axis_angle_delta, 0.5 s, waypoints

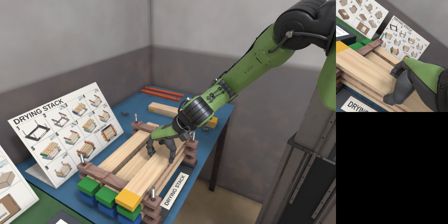R 340 -378 140, 1 1 -100, 36 -93 -1, 52, tips 15 12 125, 24 79 125, 6 79 125, -10 43 56. Base. Camera 673 20 609, -58 -65 -50, -76 65 3

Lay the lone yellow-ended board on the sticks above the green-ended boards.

position: 0.0 0.0 0.0; rotation: -0.91 -0.42 0.05 0.1; gripper: 5.7; thumb: 0.0 -0.3 0.0; index: 0.0 0.3 0.0; middle: 0.0 0.3 0.0; ring: 0.0 0.0 0.0
base: 0.0 0.0 0.0
